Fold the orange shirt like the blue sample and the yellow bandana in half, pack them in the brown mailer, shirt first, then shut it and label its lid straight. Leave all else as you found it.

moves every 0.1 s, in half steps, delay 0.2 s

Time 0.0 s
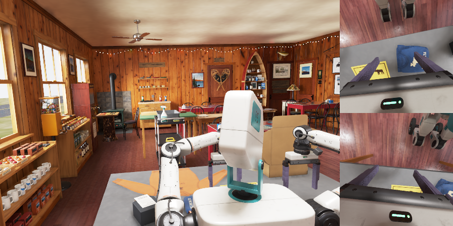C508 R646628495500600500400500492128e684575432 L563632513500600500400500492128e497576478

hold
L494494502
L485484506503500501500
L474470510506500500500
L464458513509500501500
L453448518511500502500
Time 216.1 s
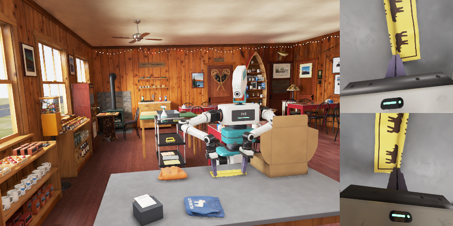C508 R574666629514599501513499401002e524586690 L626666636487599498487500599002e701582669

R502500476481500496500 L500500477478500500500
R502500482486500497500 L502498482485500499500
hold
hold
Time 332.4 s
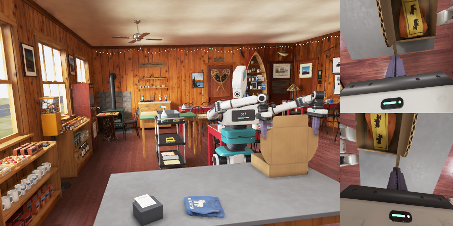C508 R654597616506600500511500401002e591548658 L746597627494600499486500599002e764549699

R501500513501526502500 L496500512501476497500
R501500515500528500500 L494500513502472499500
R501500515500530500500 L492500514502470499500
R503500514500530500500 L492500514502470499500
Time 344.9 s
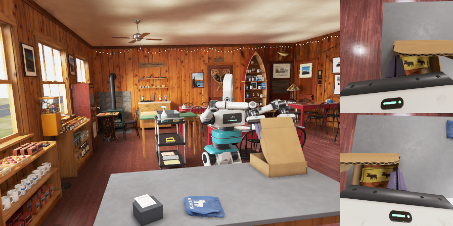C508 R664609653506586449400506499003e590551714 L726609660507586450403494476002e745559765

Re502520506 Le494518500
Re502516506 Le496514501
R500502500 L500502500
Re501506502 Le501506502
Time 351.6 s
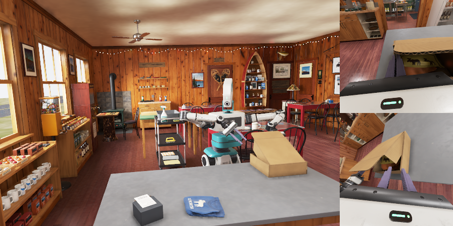C508 R645623687564562455427568492035e528574730 L725634675512543411402494484002e767586788

R510488498523492476500
R510488498523490476500
R510486498522490474500
R508486499525490476500
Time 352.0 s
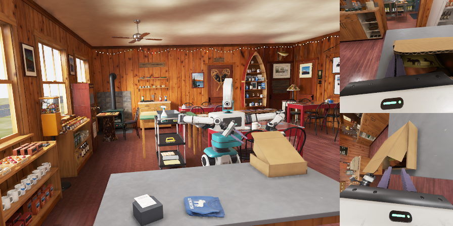C508 R647621687578556471442581501035e523580731 L725634675512543411402494484002e767586788

R508486499525490476500
R508486499522490474500
R508486499522490474500
R508484499523490476500
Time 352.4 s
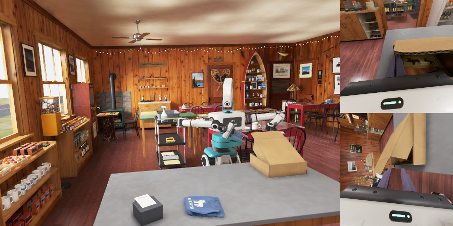C508 R649618686589544486458590513035e522588730 L725634675512543411402494484002e767586788

R509484501523490476500
R508484499525490476500
R507482497524490474500
R506482498522490474500
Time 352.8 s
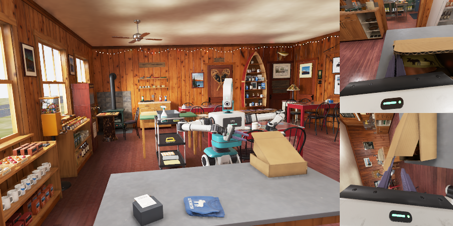C508 R650614686596528499473593527035e523596728 L725634675512543411402494484002e767586788

R505484496521492477500
R505486496519494482500e511514489
R503490497514494486500
R502492499509496490500
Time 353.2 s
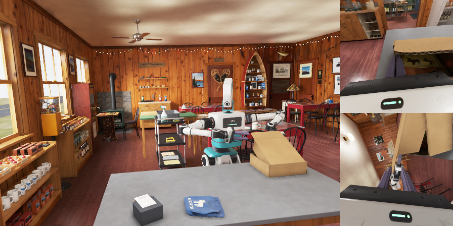C508 R651611685599509510488590542035e526603725 L725634676512543411402494484002e767586788

hold
R500500500501500497500
hold
hold
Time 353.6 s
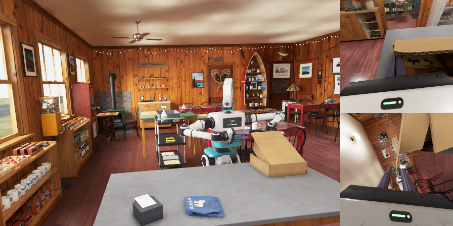C508 R652609685599500513493587548035e527604724 L725634675512543411402494484002e767587788

R518500502
R534500506
R540502508
R539502507498500501500
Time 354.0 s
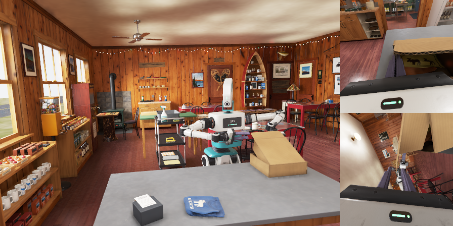C508 R653609685599500513494587548035e528605723 L725634675512544411402494484002e767587788

R539502507
R534500506
R520500503
hold
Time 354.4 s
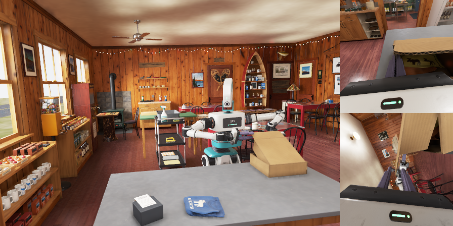C508 R662609686599500513494588548035e533606719 L725634675512543411402494484002e767587788

hold
hold
R500500500501500502496
hold
R500500500500500500496
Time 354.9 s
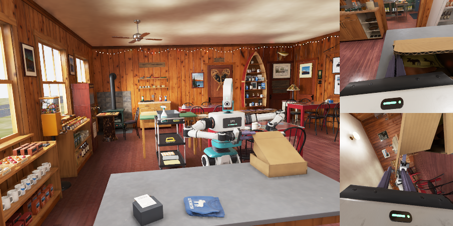C508 R665609687599500513494588548035e534606718 L725634675512543411402494484002e767587788

hold
R500502500500500500496
hold
R499500498500500500496
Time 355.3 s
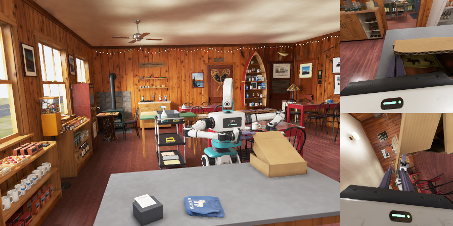C508 R665609687599501513493588548031e534606718 L725634675512543411402494484002e767587788

hold
R500500500
hold
R502500499500500500496
hold
R500500500500500500496
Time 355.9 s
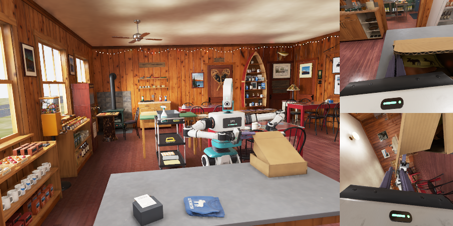C508 R665609687599501513493588548027e534606718 L725634675512543411402494484002e767587788

hold
R500500500500500500496
hold
R500500500500500500496
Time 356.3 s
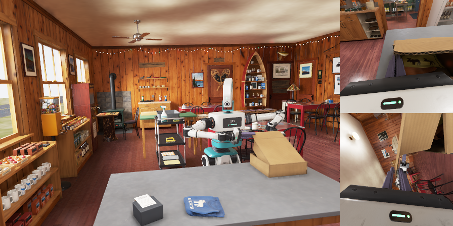C508 R665609687599500513493588548019e534606718 L725634675512543411402494484002e767587788

hold
R500502500500500500497
hold
R500500500500500500497
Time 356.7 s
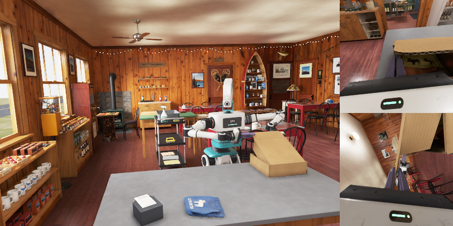C508 R665609687599500513493588548011e534606718 L725634675512543411402494484002e767587788

hold
hold
hold
hold
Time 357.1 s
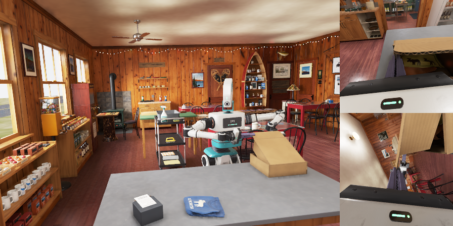C508 R665609687599500513493588548002e534606718 L725634675512544411402494484002e767587788

R500500500500500500505
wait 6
L499502498500500500513
hold
hold
hold
L500498500
hold
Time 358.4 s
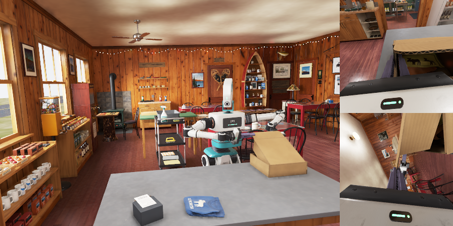C508 R665609687599500513493588548002e534606718 L725635675512544411402494484015e767587788

hold
hold
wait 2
L499496509
L498492518
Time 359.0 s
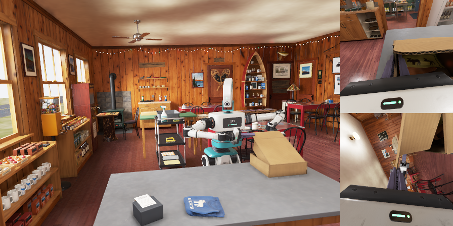C508 R665609687599500513493588548002e534606718 L725634675512544411402494484015e767587788

L497488527
L496484536
L495478543e508490531
L490478547
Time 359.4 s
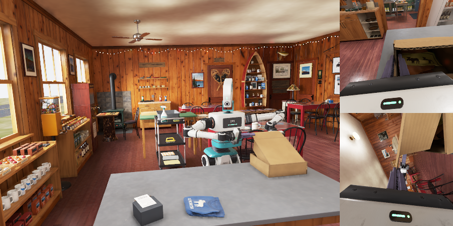C508 R665609687599500513494588548002e534606718 L724633680512544411402494484015e768587791

L473490542506504498500
L458502531509506496500
L448512522511508496500
L445516519511510496500e483476468
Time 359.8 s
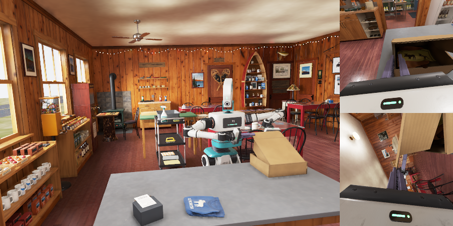C508 R665609687599500513494588548002e534606718 L720629689511545412401495485015e769585797

L445516519511508496500e481476462
L444516517512506498500e480480458
L444516515513506499500e477482457
L443512513511506500500e475480458
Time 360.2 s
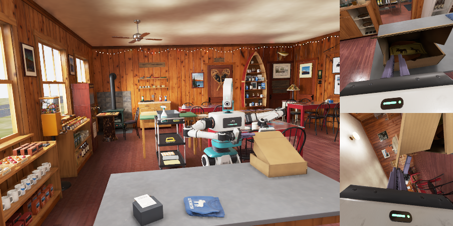C508 R665609687599500513494588548002e534606718 L708632694507552415400500491015e766580790

L443512513511504500500e469482452
L443514513511504500500e467482453
L449512511509504501500
L457510510507504502500
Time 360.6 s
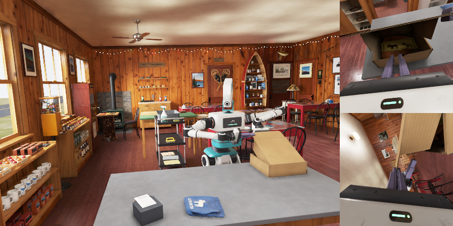C508 R665609687599500513493588548002e534606718 L695635697504560420400500495015e760576780

L467508508507502502500
L479504506504502500500
L488502502
hold
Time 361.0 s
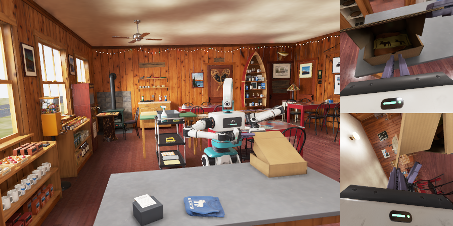C508 R665609687599500513493588548002e534606718 L686637699502564423400500497015e755574772

hold
hold
R500502500496500500500
R500504500491500499500
R500506500487500499500
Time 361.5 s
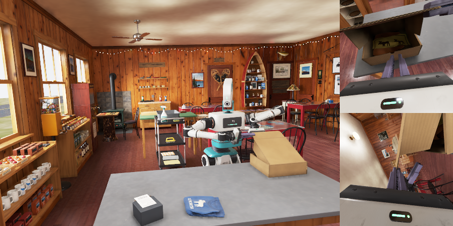C508 R665609687599500513494588547002e534606718 L686638699502564423400500497015e754574771

R499508503482500498500
R499510503478500498500
R499512503475500497500
R499512503475500497500
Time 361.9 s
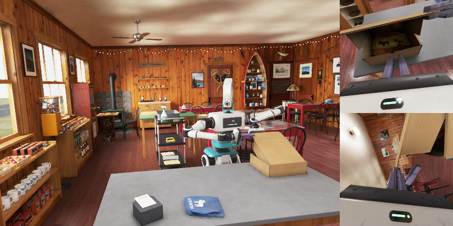C508 R664611687599500513495593537002e534607719 L686638699502564423400500497015e754574771

R501512502473502497500
R501512502473502495500
R500512500473500495505
R500512500471500498500
